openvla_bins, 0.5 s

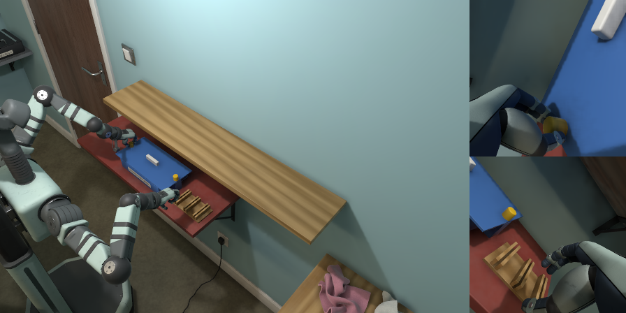R -264 189 1544, 18 55 82, 63 -70 33, 46, tips 12 10 105, 20 69 105, 5 68 105, -8 34 55. L -512 -61 1855, -6 54 84, -77 52 -38, 15, tips 11 -25 104, 14 -53 105, 3 -51 105, -8 -36 47. Base. Camera 2116, 1 -73 -69

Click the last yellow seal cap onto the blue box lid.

128 128 128 128 128 128 146 128 128 128 128 128 128 128 128 128 128 128 128 128 130 130 128 128 128 0 127 129 129 128 129 128 128 128 128 128 128 128 128 128 128
